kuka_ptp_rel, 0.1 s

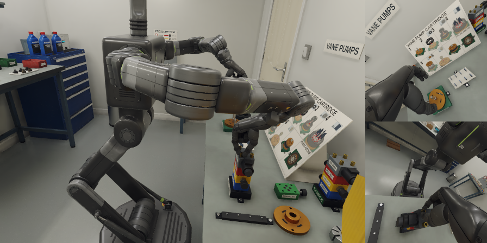R joints 97 53 -105 89 128 -95 -113, 391 -270 169, 0 0 -100, -84 54 0, 0, tips 15 37 124, 17 56 125, 7 45 62, -10 43 56, -22 42 51. L joints 95 58 -84 132 62 -84 73, 414 190 247, 0 0 -100, -100 2 0, 72, tips 15 -3 125, 23 -90 126, 6 -91 126, -10 -40 66, -22 -39 59. Torso joints 317. Base. Camera 245 -865 530, -7 91 -41, 99 9 4

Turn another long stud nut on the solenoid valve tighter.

R: PTP_REL {A1 -0.06, A2 0.32, A3 0.09, A4 0.11, A5 0.18, A6 0.49, A7 0.87}
R: GRIP(0.4)
L: GRIP(72.6)
